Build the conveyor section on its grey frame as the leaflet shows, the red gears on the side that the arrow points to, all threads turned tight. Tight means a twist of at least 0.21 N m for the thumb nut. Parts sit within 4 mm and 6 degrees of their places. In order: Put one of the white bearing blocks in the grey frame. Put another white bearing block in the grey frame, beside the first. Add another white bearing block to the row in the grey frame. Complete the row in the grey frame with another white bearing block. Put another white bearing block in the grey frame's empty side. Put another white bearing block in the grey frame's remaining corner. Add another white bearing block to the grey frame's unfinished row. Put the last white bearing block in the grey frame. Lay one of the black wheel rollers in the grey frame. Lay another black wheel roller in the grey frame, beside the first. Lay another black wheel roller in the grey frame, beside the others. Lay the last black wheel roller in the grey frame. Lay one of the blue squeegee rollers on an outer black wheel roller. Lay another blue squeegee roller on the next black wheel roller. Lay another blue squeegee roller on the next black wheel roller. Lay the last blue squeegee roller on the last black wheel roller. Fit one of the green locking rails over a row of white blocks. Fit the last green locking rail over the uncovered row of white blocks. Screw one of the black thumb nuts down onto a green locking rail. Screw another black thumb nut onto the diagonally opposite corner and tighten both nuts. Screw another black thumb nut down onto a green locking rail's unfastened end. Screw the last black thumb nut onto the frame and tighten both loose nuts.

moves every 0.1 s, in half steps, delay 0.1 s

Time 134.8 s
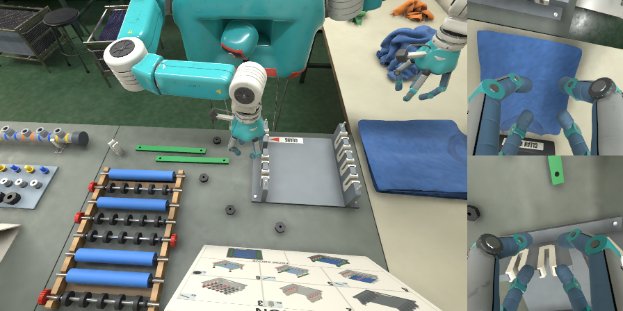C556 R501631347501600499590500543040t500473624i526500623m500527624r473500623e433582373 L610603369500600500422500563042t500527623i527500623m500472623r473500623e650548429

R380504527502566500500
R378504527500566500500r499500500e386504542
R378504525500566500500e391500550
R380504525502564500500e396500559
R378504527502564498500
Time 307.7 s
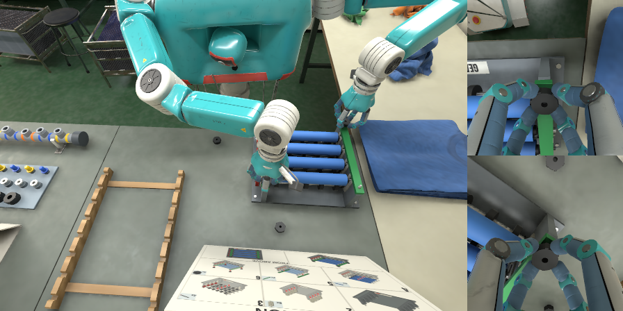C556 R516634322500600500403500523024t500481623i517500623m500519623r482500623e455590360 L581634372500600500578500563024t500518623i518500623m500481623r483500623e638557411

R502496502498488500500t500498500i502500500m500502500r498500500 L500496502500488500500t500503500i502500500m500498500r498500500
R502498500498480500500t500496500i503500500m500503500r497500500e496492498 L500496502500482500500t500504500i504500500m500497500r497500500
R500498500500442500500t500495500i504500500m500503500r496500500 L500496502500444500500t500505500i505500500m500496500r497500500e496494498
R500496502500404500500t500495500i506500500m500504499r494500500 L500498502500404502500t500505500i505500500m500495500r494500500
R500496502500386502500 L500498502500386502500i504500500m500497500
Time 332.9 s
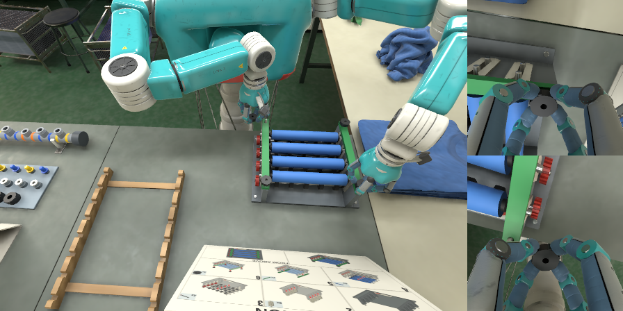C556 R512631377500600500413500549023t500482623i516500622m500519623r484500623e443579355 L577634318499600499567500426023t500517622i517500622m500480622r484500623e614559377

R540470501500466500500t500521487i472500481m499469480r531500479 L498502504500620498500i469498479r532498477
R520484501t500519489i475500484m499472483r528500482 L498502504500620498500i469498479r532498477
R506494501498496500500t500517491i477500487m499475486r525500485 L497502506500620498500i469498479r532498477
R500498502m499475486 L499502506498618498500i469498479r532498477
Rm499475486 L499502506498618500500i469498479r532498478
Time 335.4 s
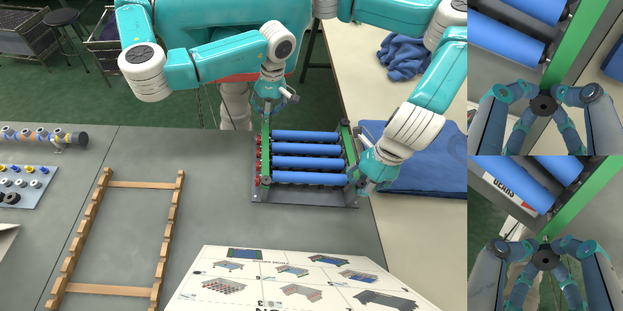C556 R520627377500600501401500514023t500482623i517500623m500519623r484500623e451576357 L577634319500600498542501591024t500517622i517500622m500480623r483500623e616566378

R500522500502462500500m499475486 L498496500500482502500t500503500i503500500m500497500r498500500
R500518502500478500500m499475486 L498496502500444502500t500503500i503500500m500496500r497500500
R500514502m498475486 L498494502502404502500t500505500i505500500m500495500r493500500e496492498
R500510502m498475486 L500494502502388502500t500505500m500498500r492500499
R500506502500502500500m498475486 L500494502502382502500t500503500m500499500r494500499
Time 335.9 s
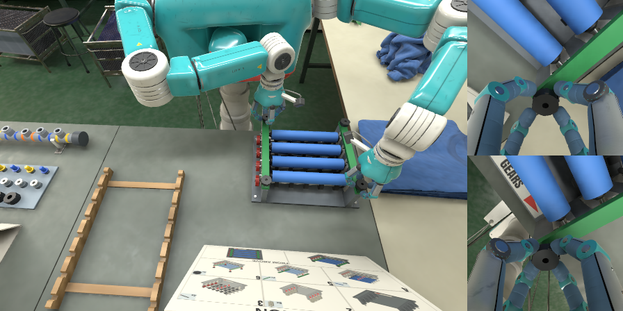C556 R521633377499600502401499487023t500482623i517500623m500519623r484500623e451579357 L577633318500600499499501600034t500522623i522500623m500475623r478500623e616566377

R500504500500506500500m498475486 L500498502502380502500i502500500r498500500
R500500500500516500500t500520489i474500484m498472483r528500482 L500498500500380500500e496488499
R500500500500556500500t500522487i471500481m498469480r531500479 L500498500500382500500
R500500500500598500500t500524486i469500478m499466477r534500476 L500496502502382502500r501500500
R500500500498616500500t500524485m498466477 L502496502502382502500
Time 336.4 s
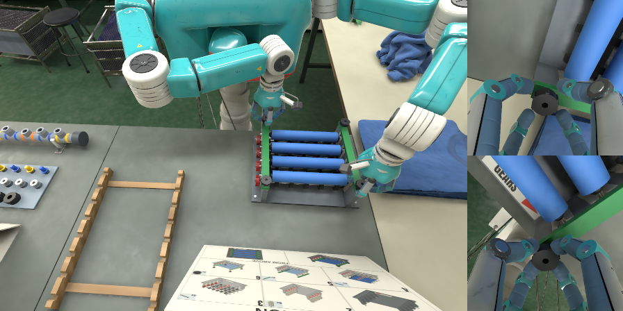C556 R521634377500600502400499506023t500482623i516500622m500519623r484500623e451580357 L576633318500600499410500543038t500525623i525500623m500474623r473500623e615563377

R500500500498620500500m498466476 L502498502500382502500
R500500500500620500500m498466477 L500498500500382502500
R500500500500620500500m498466477 L500498500500382502500e496486499
R500500500500620500500m498466477r533500476 L500496502502382502500
R500500500498620500500m498466477 L500496502502380502500
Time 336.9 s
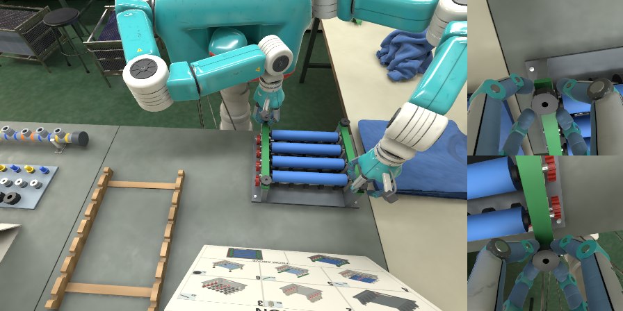C556 R521634377501600502460499591023t500483623i516500622m500519623r484500623e450583357 L577633318500600499421499438038t500526623i525500623m500474623r474500623e615562377

R500500500498620500500m498466477 L500498500500380500500
R500500500500620500500m498466477 L500498500500382500500
R500500500500620500500m498466477 L500496502502382502500
R500500500500620500500m498466477 L502498502502382502500
R500500500500620500500m498466477 L500498502500382502500e496488499
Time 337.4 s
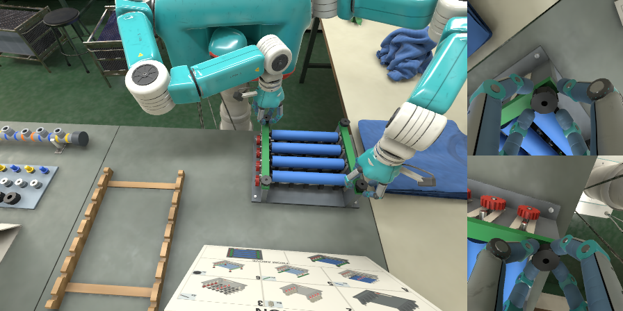C556 R520634376501600500564499577023t500482623i516500622m500519623r484500623e451587358 L576633318500600499522500402038t500526623i525500623m500474623r474500623e614560377

R500502502498620500500m498466477 L498498502500382502500
R502502500498620500500m498466477e504496501 L500496500502380502500
R502500500500620500500m498467477e502486498 L502498500502382502500
R500500500500620500500m498467477 L500498500500384502500
R500500500500620500500m498467477 L500498502500382502500
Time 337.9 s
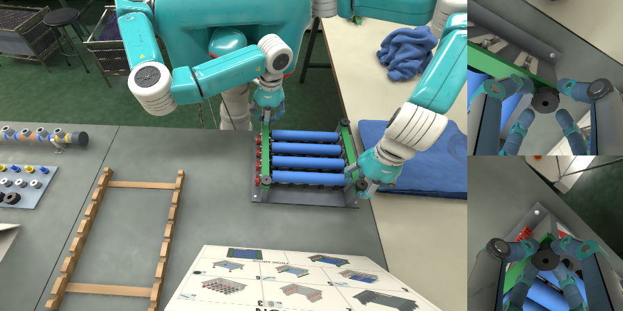C556 R520634377500600499597500476023t500482623i516500622m500519623r484500623e451588358 L577633318500600500597500477038t500526623i525500623m500474623r474500623e613557377

R502500500498620500500m498467477e500492498 L502498502502382502500
R502500500498620500500m498467477 L500496500502390502500e490486497
R500502500498618500500m498467477 L500496500500432500500
R500500500500620498500m498467477e500512502 L500496500500474500500
R500500500500620500500m498467477e498488498
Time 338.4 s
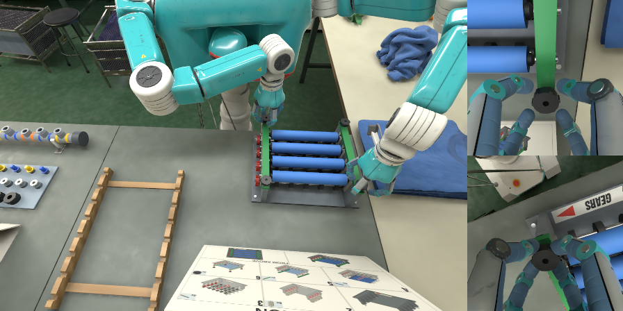C556 R520634377498600500522500402023t500482623i516500622m500519623r484500623e452588358 L576633318500600499575500566038t500526623i525500623m500474623r474500623e611554376

R500502500500620500500m498467477
R500502500498620500500m498467477e498504500 L500498502
R500500500498612500500m498467477
R500500500500570500500m498467477
R500502500500526500500m498467477
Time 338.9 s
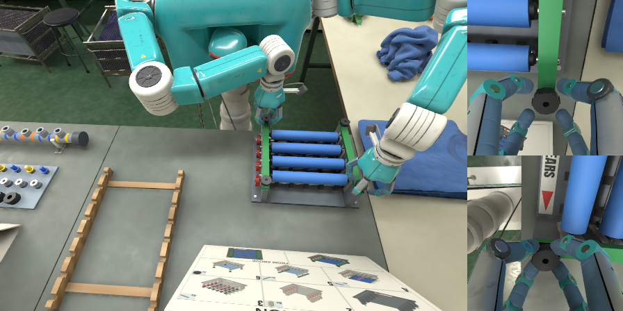C556 R521634377499600501424500435023t500482623i516500622m500519623r484500623e452588358 L576633318500600500573500568038t500526623i525500623m500474623r474500623e611554376

Rm498467477
Rm498467477
R500500500t500518490i476500485m498473484r526500483 Lt500496500i497500500m500504500r504500500
R500500500498496500500t500507497i491500496m499490496r510500496 L500498502500506500500i496500500
R500498500498492500500t500499500i501500500m500501500r499500500 L500498502500510500500t500496500m500504500r505500500
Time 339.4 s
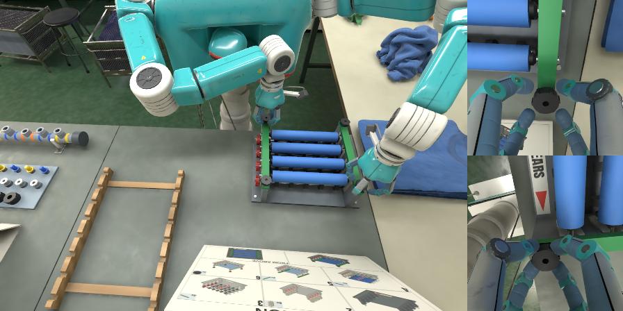C556 R521634377499600502417500444023t500482623i516500622m500519623r484500623e452589358 L576633318500600499574501568035t500524623i524500623m500476623r475500623e611554376

R500498500500490500500t500498500i502500500m500502500r498500500 L502498502500512500500t500496500i496500500m500504500r505500500
R500498500500480498500t500497500i503500500m500503500r497500500 L502496500500518500500t500496500i496500500m500504500r505500500
R500496502500444498500t500496500i504500500m500503500r497500500 L500496502500556500500t500496500i496500500m500504500r505500500
R500496502500404500500t500494500i507500500m500505500r492500499 L500498502498596498500t500496500i501500500m500505500r499500500
R500496502500386500500t500496500i507500500m500503500r492500499 L500498502498614498500t500501500i501500500m500505500
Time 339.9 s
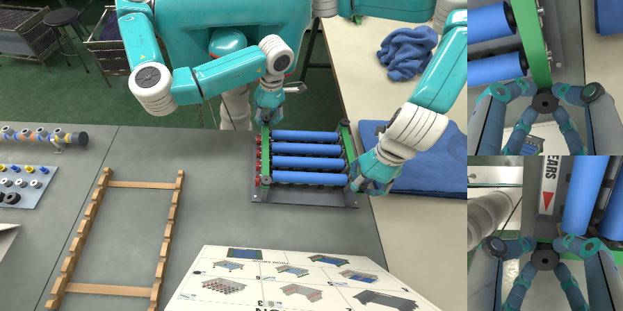C556 R521634377499600501440501420032t500477623i521500623m500523623r479500624e451588358 L577633318500600500592501539024t500518623i520500623m500481623r480500624e612555376

R500496500500384500500 L500498502500618498500t500498499i496500499m500503499r505500498
R500496500500382500500i502500501r498500500 L500498502500618500500t500494497i489500496m500509495r513500495
R500496502500382500500 L501500504500618500500t500490496i487500495m500511494r515500494
R500498502500382500500r501500500 L501498504498618498500t500491496r513500495e502504500
R500498502502382500500i499500500 L502498502498618498500i488500495m500511495r514500494
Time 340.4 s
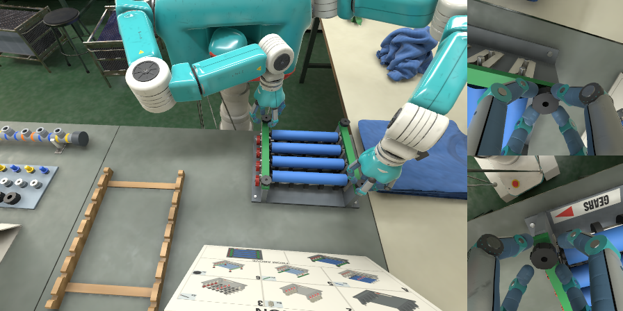C556 R521634376500600500545500411037t500474623i526500623m500525623r473500623e451584358 L577633318499600500576501435021t500517623i519500623m500483623r480500623e614559377

R500498502502382500500 L502498502498620498500t500490495i487500494m500513494r515500493
R500498502500382500500 L502498502500618498500i486500493m500513493r516500492
R500496502500380500500 L502498502500620498500t500489495i484500493m500515493r518500492
R500496502500382500500 L502498502500618500500
R502498502500384500500 L502498502498618500500e502504500
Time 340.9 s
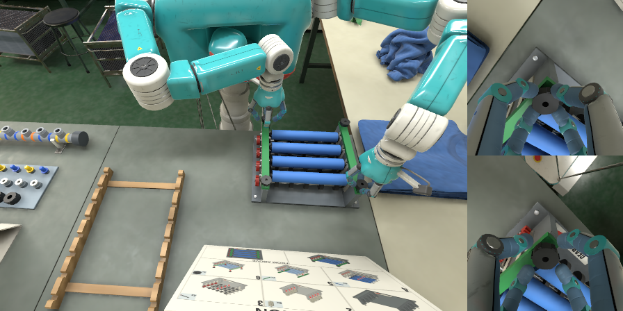C556 R520634376500600501600500502037t500474623i526500623m500525623r474500623e451582357 L577633318500600500474500403021t500517623i519500623m500483622r481500623e614561377

R500498502500382500500 L502498502498620498500m500514493
R500498502500382502500 L502498502498618498500
R500498502500382502500 L502498500500618498500
R502496502500382500500e502488500 L502498500500618500500
R500496500500382500500 L500498500498618500500
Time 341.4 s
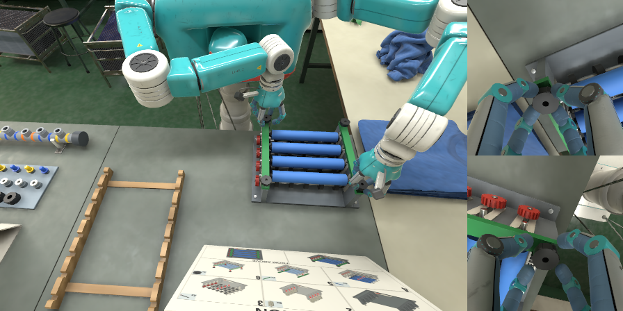C556 R521634377499600501543500591037t500474623i526500623m500525623r474500623e451580357 L577633318500600500402500482021t500517623i519500623m500484622r481500623e615563377

R500498502500382500500 L500498500498618498500
R500500502500384500500 L500498500498618498500
R500498500500382500500 L500498500500620498500
R500496502500382500500 L500498502500618500500t500489494i484501492r517501492e500502500
R500496502502382500500 L500498502498618500500
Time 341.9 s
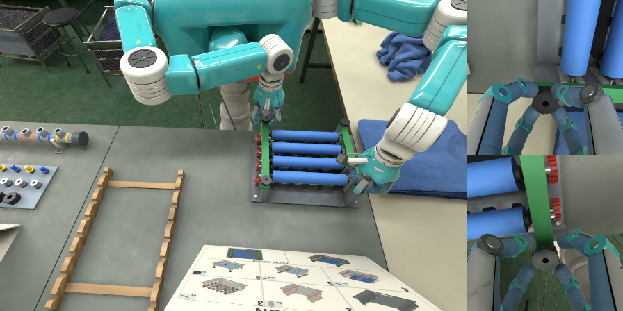C556 R521634376500600500437500578037t500474623i526500623m500525623r474500623e451578357 L577633318501600500441500581021t500517623i519500623m500483622r481500623e615565377

R500498502500382502500 L500498502498618500500
R502498500500382500500 L500498502498618498500t500489495i484501492r517501492
R502498502500390500500e500490500 L500498502498612498500i484501492r517501492
R500496502500432500500 L500498502500570498500i484501492r517501492
R500496502500476500500 L500498502500524500500i484501492r517501492
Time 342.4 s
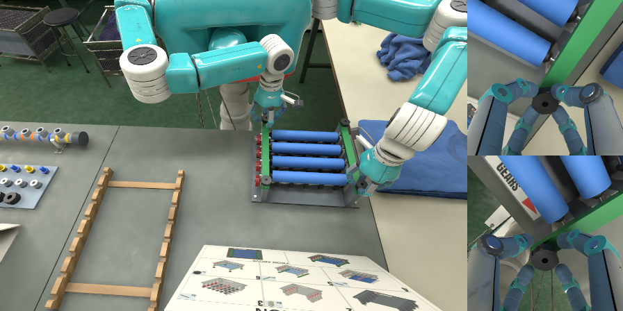C556 R521634376500600500401500485037t500474623i526500623m500525623r474500623e451576357 L577633318500600499540501592020t500517623i519500623m500483623r481500623e616566377

Li484501492r517502492
Li484502492r517502492
Rt500504500i495500500m500495500r503500500 Lt500492496i488501494m500511495r513501494
R500498502500506500500t500505500i494500500m500494500r504500500 L500498502500496500500t500497499i496500499m500504499r505500499
R500498502500510500500t500505500i494500500r504500500 L500498502500490500500t500501500i501500500m500499500r499500500
R500498500500510500500t500505500i494500499m500494499r504500500 L500498502500488500500t500502500i502500500m500498500r498500500
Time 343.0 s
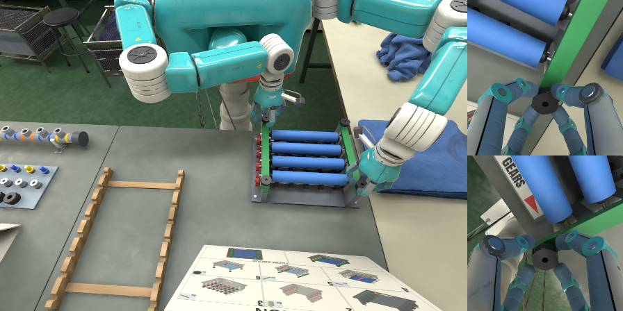C556 R521634377500600501402500482031t500477623i523500624m500522624r475500623e451576357 L577633318500600499543501590021t500517623i519500623m500483623r481500623e616566377

R500498500500518500500t500505500i494500499m500494499r504500500 L500498502502482500500t500503500i503500500m500497500r497500500
R500498502500558500500t500505500i499500500m500497500r504500500 L500498502502444500500t500504500i504500500m500496500r496500500
R500498502498598500500t500505500m500500499r499500500 L500498502500404502500t500506500i505500500m500494500r495500500e498492500
R500498502498614500500t500503498i494500497m500494497r505500498 L500496502500386502500i503500500
R500498502500618498500t500507496i487500494m500487494r511500495 L500496502500382502500i502500500
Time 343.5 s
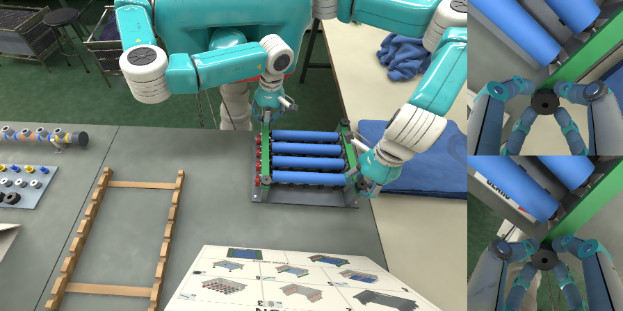C556 R521634376500600500403500526022t500483624i519500624m500519624r478500623e451576357 L577634318500600500501500600031t500522623i524500623m500478623r476500624e616566377

R498498504500618498500t500510494i482500491m500481491r517500492 L500498502500380500500m500498500r499500500
R499498504498620500500 L500496502502380500500
R500496502498620500500t500510495m500483492e502500500 L500496502500382502500e498490498
R500496502500620498500m500484492 L500496500500382502500
R500498502500618498500 L500496502500382502500
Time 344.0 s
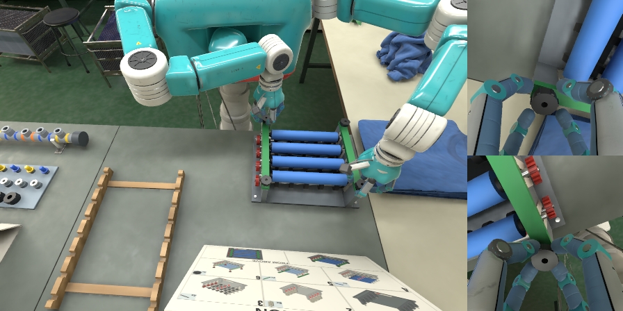C556 R520634377500600500481500598020t500484623i518500623m500517623r480500622e451578357 L577634318500600500410500544037t500525623i526500623m500475623r474500624e615564377

R500496502500618500500 L500498502500382502500
R502496502500618500500 L502498502500382500500
R502498502498618500500 L500496502502382500500e494490497
R500496502498620500500 L500496502502380502500
R502496502500620500500e500500500 L500496500500382502500
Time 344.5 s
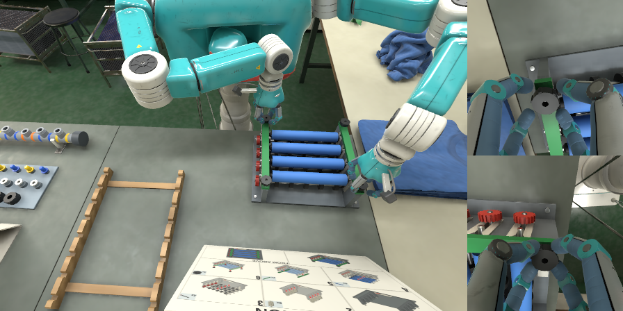C556 R520634377500600500580500560020t500484623i518500623m500517623r480500622e451580357 L577634318500600500421500439037t500525623i526500623m500474623r474500624e615562377

R502498502500620498500 L502498502500382500500
R500498502498618498500 L500496502500382500500
R500496502498618500500 L500498502500380502500e494488497
R502498500500618500500 L500498502500382502500
R500498500500618498500 L498496502500382502500
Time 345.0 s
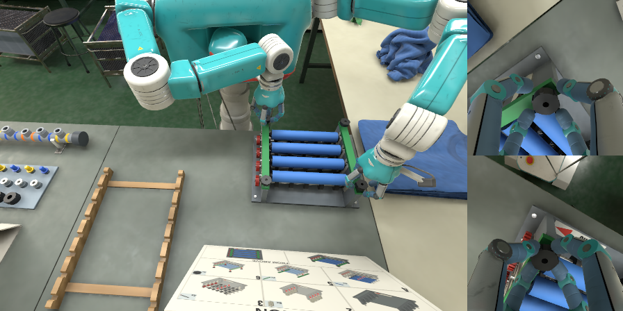C556 R520634377499600500589500454020t500484623i518500623m500517623r480500622e451582357 L577634318500600500521500402037t500525623i526500623m500474623r474500624e614560377

R500496500498620500500 L500496500500382502500
R500498500498620500500 L500498500502382502500
R500498500498618500500 L500498502502382500500
R500496500500618498500 L500496502502380500500e492482499
R500498500500618498500 L500496502500382502500
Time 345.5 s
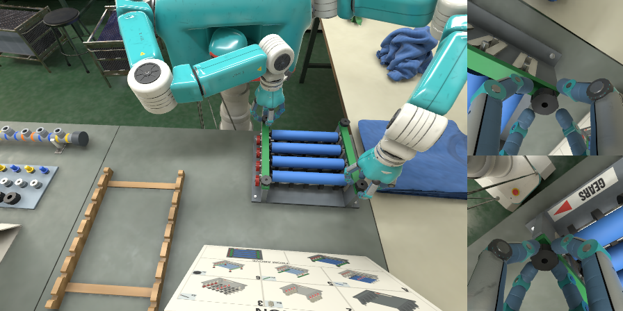C556 R521634377499600500497500400020t500484623i518500623m500517623r480500622e452586358 L577634318500600500597500476037t500525623i526500623m500474623r474500624e613558377

R500498502498620500500 L500496502500382502500
R500498502498612500500 L500498502502390502500
R500498502500570500500 L500498500500430500500
R500496502500524500500
hold
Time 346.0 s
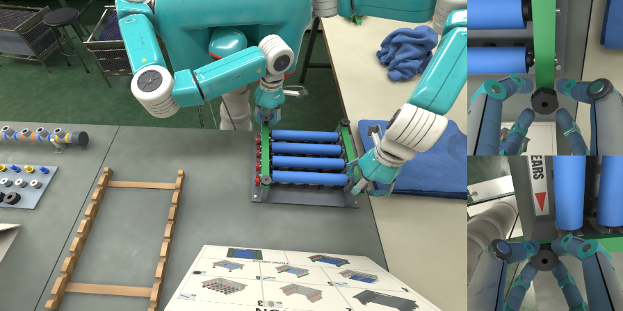C556 R521634377500600501416500446020t500484623i518500623m500517623r480500622e452591359 L577634318500600500575500566037t500525623i526500623m500474623r474500624e612555376

L500496502500500500500
L500496502
hold
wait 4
R499496504500496500500t500505497i491501496m501492496r508501497 L500496502500506500500t500496500i495500500m500505500r506500499
R499496504500490500500t500499500i499500500m500499500r501500500 L500496502500510500500
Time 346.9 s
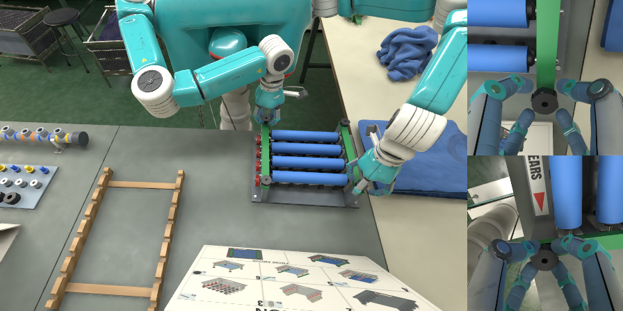C556 R521634377499600500416500446020t500484623i518500623m500517623r480500622e452591359 L577634318500600500574500567037t500525623i526500623m500475623r474500624e611555376

R499496504500488500500t500498500i501500500m500501500r498500500 L500498502500510500500t500496500i495500500m500505500r506500500
R498496504500482500500t500497500i502500500m500502500r497500500 L500498502500518500500t500496500i494500500m500505500r505500500
R498498502500444500500t500497500i503500500m500503500r496500500e497486496 L500496502500556500500t500496500i494500500m500505500r505500500
R500498502500402500500t500493500i505500499m500506499r495500500 L500496502498596500500t500501500i494500500m500501500r505500500
R500496502500386500500t500494500i505500499m500506500r497500500 L500498502498614500500t500499499i498500499m500502499r501500499
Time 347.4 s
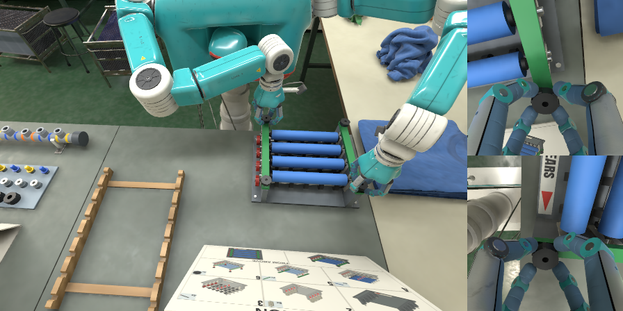C556 R520634377500600500438500421028t500479623i522500623m500521623r477500623e451589358 L577633318500600500592500539027t500520623i518500624m500480624r481500623e612555376

R500498502500382500500t500495500i504500500r499500500 L500498502498620498500t500494498i493500497m500508497r507500497
R500498500500382500500t500498500i502500500 L500498502498618498500t500490496i487500493m500515493r513500493
R500498502500382502500 L500498502498618498500t500488495i483500491m500518491r517500492e502504500
R500498502500382502500 L500498502498618498500m500518491
R500496502502380500500 L500496502500620498500
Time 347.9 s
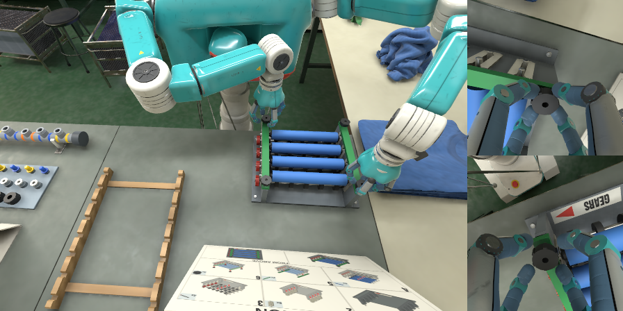C556 R520634377500600500543500410038t500474623i526500623m500526623r475500623e451585358 L577634318500600499575500434025t500519623i517500623m500481623r483500623e613558377

R500496500502382500500 L500496502500620498500m500517492r515500493
R500498500500382502500 L500496502498620500500r515500492
R500498502500382502500 L500496502498618500500
R500498502500380500500 L500496502498618498500
R500496502500382500500 L500496502498618498500e502500502
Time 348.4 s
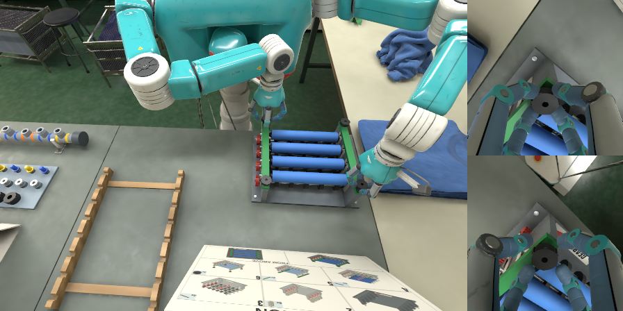C556 R521634377500600500600500500038t500474623i526500623m500526623r475500623e451582357 L577634318500600500473500404025t500519623i517500623m500481623r483500623e615561377

R500496502500382502500 L500496502500618500500
R500498502500382502500 L500496502500618500500
R500498502502382500500 L500498502498620500500
R500496502502382500500 L500496502498620498500
R500498502500382500500 L500496502498618498500
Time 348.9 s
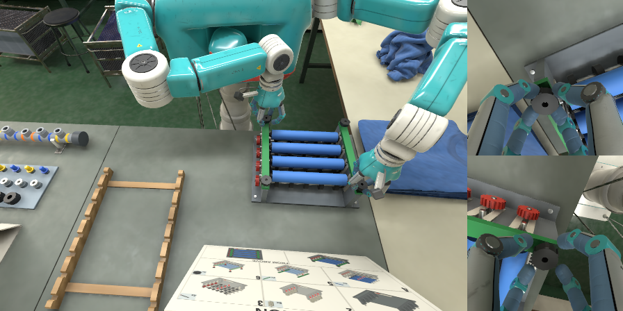C556 R520634377500600501544499590038t500474623i526500623m500526623r475500623e451580357 L577634318499600500402499482025t500519623i517500623m500481623r484500622e615563377

R500498502500380500500e504488501 L500498502498618500500
R500498502500382500500 L500496502498618500500
R500498502500382500500 L500496502498618498500
R500496502500382500500 L500498502500618498500e498498500
R500496502500382500500 L500498502500620498500
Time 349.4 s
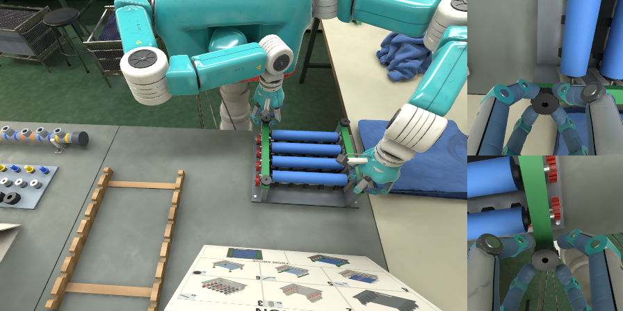C556 R520634377500600501438500578038t500474623i526500623m500526623r475500623e451578357 L577634318500600500441500581025t500519623i517500623m500481623r484500622e616565377

R500496502500382502500 L500496502498620500500
R502498502500382502500 L500496502498618500500
R502498502500388500500 L500498502498610498500
R500498502500430500500 L500498502500570498500
R498498502500476500500 L500496502500526500500
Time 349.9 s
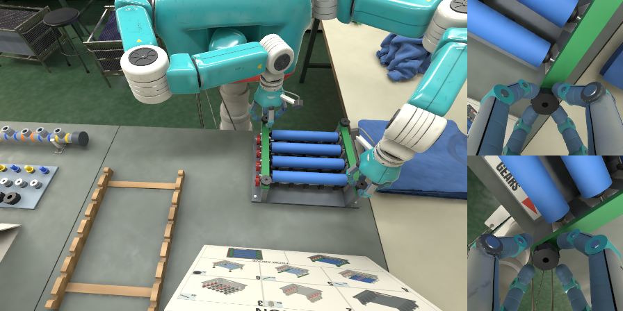C556 R521634377500600500401500485038t500474623i526500623m500526623r475500623e452577357 L577634318500600500541500591025t500519623i517500623m500481623r484500622e616566377

R500498502500496500500
hold
hold
R500496502500506500500t500504500i497500500m500496500r503500500 L500496502500494500500t500491496i488500494m500513494r511500495
R500496502500510500500i496500500m500495500r504500500 L500496502500490500500t500497499i496500499m500505499r504500499
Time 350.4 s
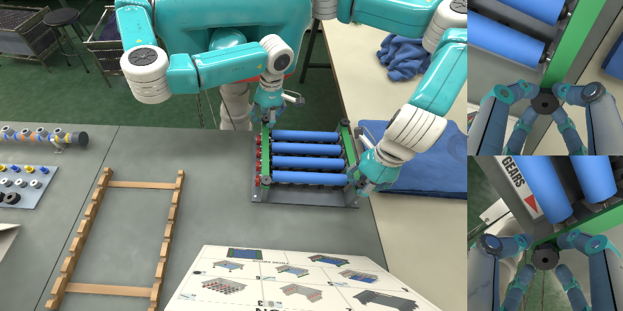C556 R521634377500600500402500481038t500474623i526500623m500526623r475500623e451577357 L577634318500600500544500590025t500519623i517500623m500481623r484500622e616567377

R500498502500512500500t500504500i496500500e500494500 L500496502500488500500t500501500i501500500m500499500r499500500
R500498502500520500500t500504500i496500500m500495500r504500500 L500496502500482500500t500502500i502500500m500498500r498500500
R500498502500556500500t500504500i496500500m500495500r504500500 L500496502500444502500t500503499i503500499m500497499r497500499
R500498502500596498500t500504500i496500500m500497500r504500500 L500496502500404502500t500504500i504500500m500496500r496500500
R500498502498614498500t500499500i496500500m500500499r504500500e496506499 L501496504500386502500t500505500i507500500m500495500r493500500e498490500
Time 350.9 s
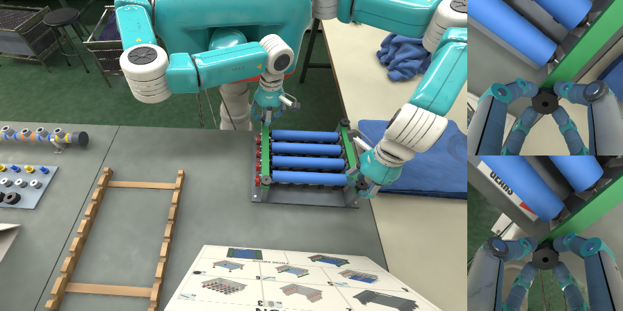C556 R521634377500600501401500515027t500480623i520500623m500520624r480500623e451576357 L577634318500600500512500599030t500522623i520500623m500478623r480500623e616566377

R498498502498618500500t500502499i496500499m500495498r503500499 L500498502502382500500t500503500i507500500r493500500
R500498502500618500500t500506497i490500495m500489495r510500495 L500496502502382502500t500501500i504500500m500498500r496500500
R500498502500618500500t500511495i485500492m500483492r515500492 L500498502500382502500
R500498502500620500500t500509496i486500493m500487494r514500493 L500496502500380500500
R500496502500620498500t500505498i489500495m500491496r512500495 L500496502502380500500i499500500e496488499
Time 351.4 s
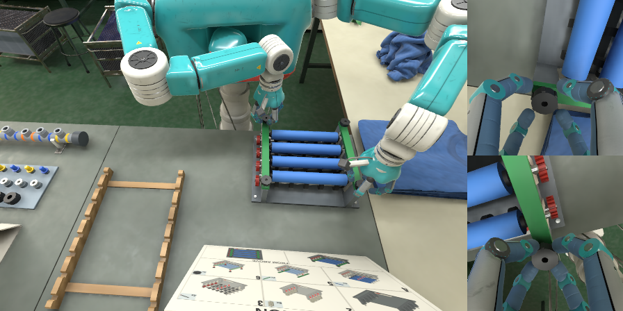C556 R520634377500600500470500595020t500483622i519500623m500517622r481500623e451578357 L577634318500600500416500555038t500525623i526500623m500474623r474500623e616565377

R500496502500618498500e498500500 L500498502502382502500
R500496502500618500500 L500496502500382502500
R500496502498618500500 L500496502500382500500
R500498502498620500500 L500498502500380500500
R500498502500620498500 L500498500500382502500
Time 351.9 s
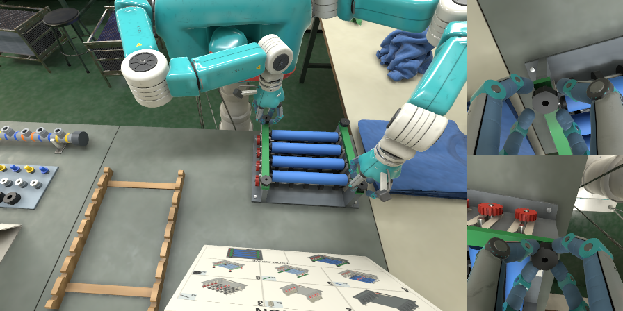C556 R520634377500600500573500568021t500482622i519500623m500517622r481500623e451579357 L577634318500600500415500448038t500525623i525500623m500474623r474500623e615562377

R500496502500618498500 L500496502500382502500
R500496502500618500500 L500496502502382502500
R500498502500620500500 L500496502502382502500e496488499
R500498502500618498500 L500496502502382500500
R499496504500620498500e500506500 L500496502500380500500
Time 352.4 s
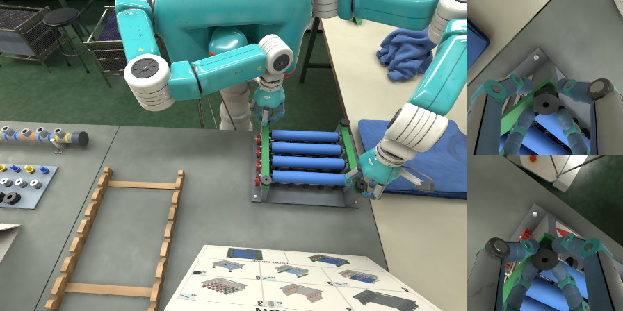C556 R521634377500600500593500464021t500482622i519500623m500517622r481500623e451583357 L577634318499600500509500400038t500525623i525500623m500474623r474500623e615561377

R499496504500620500500 L500498502500380502500
R500498502500618500500t500506497i488500495m500489495r513500494 L500498502502382502500
R500498502500618498500t500507497i487500494m500488494r515500493 L500494502502382502500e492484497
R500496502498620498500t500508496i485500493m500486493r516500492 L500496502500380500500
R499498504498618500500t500506497i487500494m500489495r514500494 L500498502500382500500
